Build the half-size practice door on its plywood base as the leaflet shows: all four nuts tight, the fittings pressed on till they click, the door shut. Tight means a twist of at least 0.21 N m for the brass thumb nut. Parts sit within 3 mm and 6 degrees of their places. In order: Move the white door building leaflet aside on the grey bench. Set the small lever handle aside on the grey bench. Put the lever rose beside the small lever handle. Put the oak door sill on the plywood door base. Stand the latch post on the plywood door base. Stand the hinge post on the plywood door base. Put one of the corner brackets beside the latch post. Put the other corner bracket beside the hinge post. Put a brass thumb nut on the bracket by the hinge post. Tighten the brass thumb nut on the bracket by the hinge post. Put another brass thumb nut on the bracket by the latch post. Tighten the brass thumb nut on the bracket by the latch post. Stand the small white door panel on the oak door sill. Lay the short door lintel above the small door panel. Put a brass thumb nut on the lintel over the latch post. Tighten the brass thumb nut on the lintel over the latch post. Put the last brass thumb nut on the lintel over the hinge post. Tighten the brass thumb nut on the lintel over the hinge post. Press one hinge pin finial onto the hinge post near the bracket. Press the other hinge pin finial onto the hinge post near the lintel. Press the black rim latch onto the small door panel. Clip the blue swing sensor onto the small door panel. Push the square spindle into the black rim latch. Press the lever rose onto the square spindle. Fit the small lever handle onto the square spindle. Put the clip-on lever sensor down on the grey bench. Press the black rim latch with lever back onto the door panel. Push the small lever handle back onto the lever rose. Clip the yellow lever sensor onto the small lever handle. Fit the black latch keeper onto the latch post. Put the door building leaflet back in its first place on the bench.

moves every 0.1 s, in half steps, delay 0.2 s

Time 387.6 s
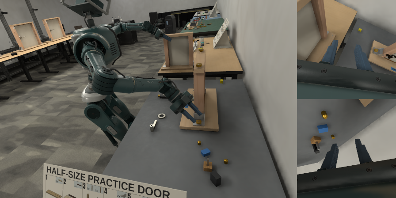C529 R541628420562568461568478570040e451559402 L534571614582557498497500400039e431539662

R491536492485488511500
R495518496
R496506498498498501500
hold
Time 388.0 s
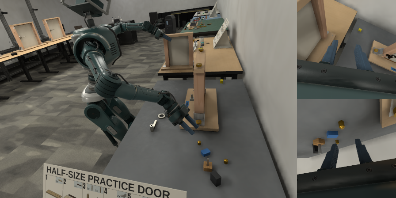C529 R537641417561567458558499582040e453563403 L534571614582557498497500400039e431539662

hold
R505510497
R511522491
R514532488500502500500
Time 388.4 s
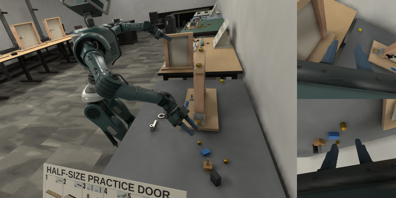C529 R537641417561567458557500582040e453563403 L534571614582557498497500400039e431539662

R515538487
R515540487e521516516
R515538489
R514530492
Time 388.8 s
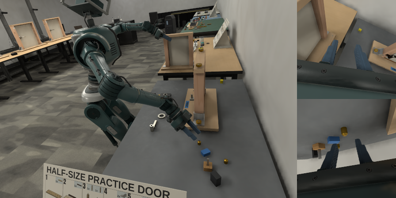C529 R540648414561567457558500582040e455566406 L534571614582557498497500400039e431539662

R508526493
hold
hold
R500500500
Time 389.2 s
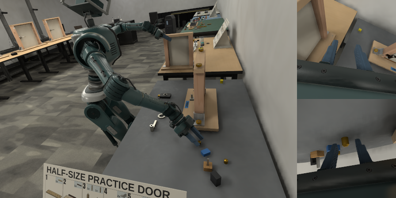C529 R542655412561567457558500582040e459569409 L534571614582557498497500400039e431539662

R500500500500500500460
hold
hold
hold
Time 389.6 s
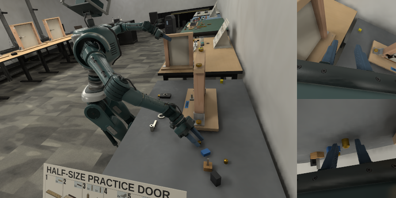C529 R543655412561567457558500582034e459570409 L534571614582557498497500400039e431539662

hold
hold
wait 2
R500484500
R500466500
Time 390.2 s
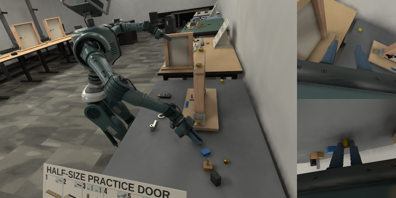C529 R543655412561567457558500582015e459570409 L534571614582557498497500400039e431539662

R502448499
R502442499
R502448499
R500462500
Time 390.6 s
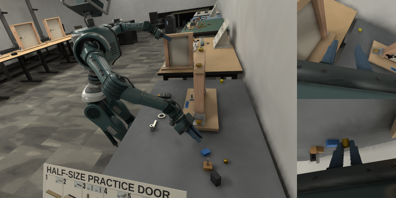C529 R542649412561567457558500582015e457566407 L534571614582557498497500400039e431539662

R500480500
R500494500
hold
hold
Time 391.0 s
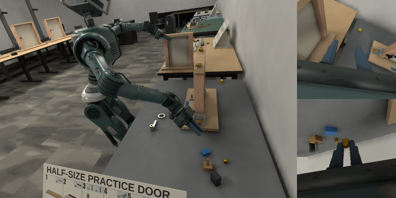C529 R542640412561567457558500582015e455562404 L534571614582557498497500400039e431539662

R495496515500498500500
R490490531
R483482551500496500500
R478476570501494502500
R474470584501492502500
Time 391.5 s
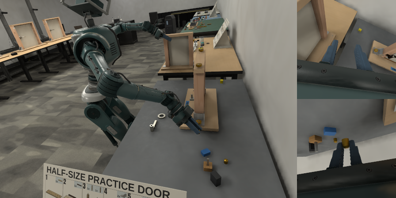C529 R541639415561567458557500582015e455562404 L534571614582557498497500400039e431539662

R471468595500492500500
R470466597500492500500e523502512
R471468599500492500500
R477468601500492500500
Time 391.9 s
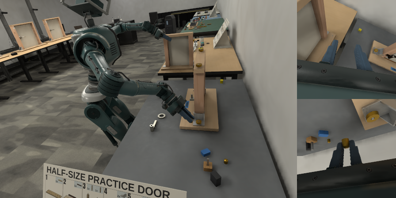C529 R536633433563567461552500585015e456562405 L534571614582557498497500400039e431539662

R481470600500492500500
R489472603500492500500
R498476605500490500500
R508478606500490500500e562518561
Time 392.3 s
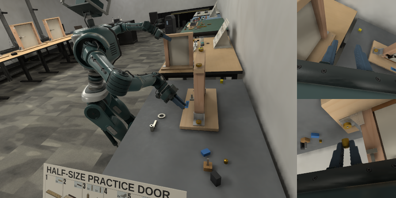C529 R530626454565567465547500588015e463565410 L534571614582557498497500400039e431539662

R515480607500492500500e565516569
R523484604501492502500e561514575
R529488603500490500500
R538490603500490500500
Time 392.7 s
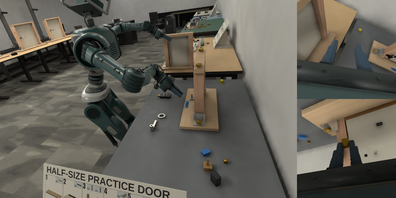C529 R531621477567567470541500591015e476569423 L534571614582557498497500400039e431539662

R543492600500492500500
R545492599502492499500
R545492599502490499500
R545492599502490499500
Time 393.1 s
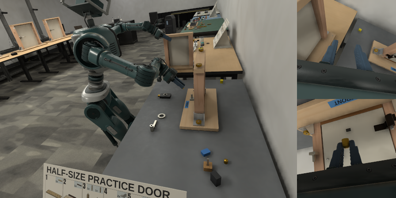C529 R539619499569568474535501594015e487572441 L534571614582557498497500400039e431539662

R547496591499492498500
R547504563499494498500
R548512532
R542514508502496499500
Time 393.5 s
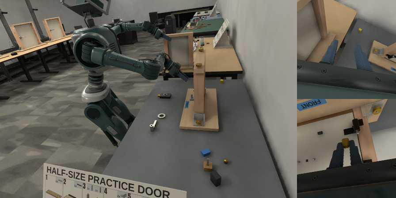C529 R549618520571567478530500596015e493572459 L534571614582557498497500400039e431539662

R530514497
R518510495
hold
hold
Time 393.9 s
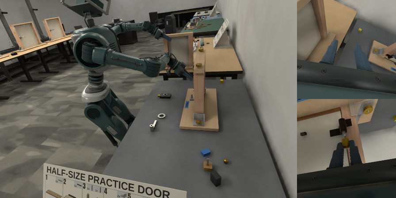C529 R557620524571567480527500596015e494572465 L534571614582557498497500400039e431539662

hold
R509504492
R519508489
R517514490
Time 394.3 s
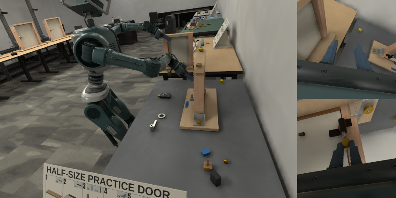C529 R558621524571567480527500596015e494572465 L534571614582557498497500400039e431539662

R510514494
R503508498501500497500
R502502499
R500500500500500500500
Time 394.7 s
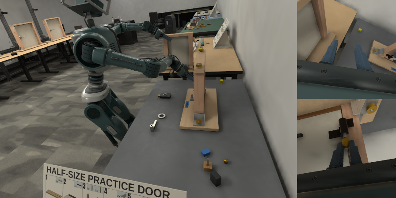C529 R562623522572567480527500596015e494573465 L534571614582557498497500400039e431539662

hold
hold
R501504502
R501508502
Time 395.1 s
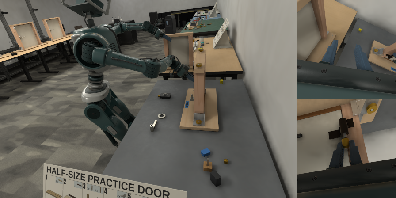C529 R562623522572567480527500596015e494573465 L534571614582557498497500400039e431539662

R501512502
R500512500
R500508500
hold
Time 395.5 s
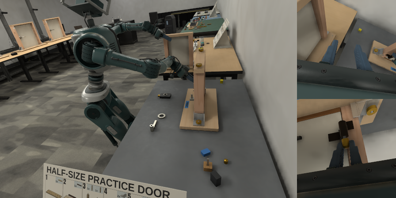C529 R562625522572567480527500596015e493574466 L534571614582557498497500400039e431539662

hold
R502508499
R502514499
R503514501
hold
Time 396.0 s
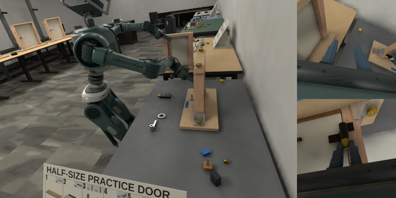C529 R562626522572567480527500596015e493575466 L534571614582557498497500400039e431539662

hold
R500504500
R498498501
R498496501
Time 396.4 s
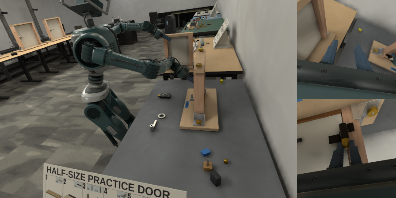C529 R562626522572566480527500596015e493575466 L534571614582557498497500400039e431539662

hold
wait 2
R501502502
R503506501
hold
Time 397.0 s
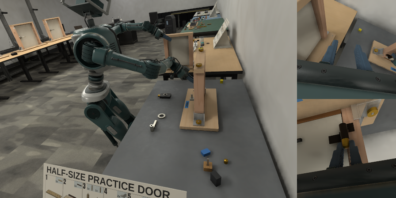C529 R562626522572567480527500596015e493575466 L534571614582557498497500400039e431539662

hold
R503508501500500500514
R503508501500500500512
R502506499
hold
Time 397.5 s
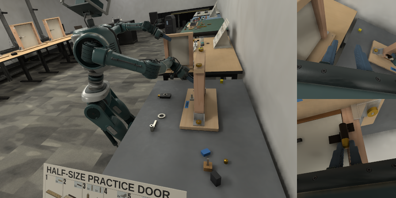C529 R562627522572566480527500596018e493575466 L534571614582557498497500400039e431539662

R499500498
R491492500
R481482506
R468468509
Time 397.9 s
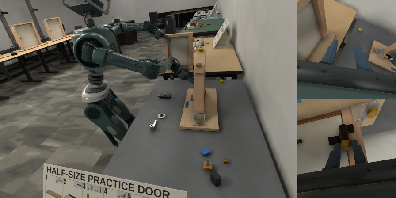C529 R562627522572567480527500596027e493575466 L534571614582557498497500400039e431539662

R460456511
R462442510e509474492
R471432510
R482432505
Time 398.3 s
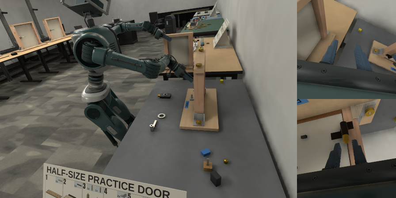C529 R556621524572567480527500596027e493573464 L534571614582557498497500400039e431539662

R494438501
R500452500
R500468500
R501484502
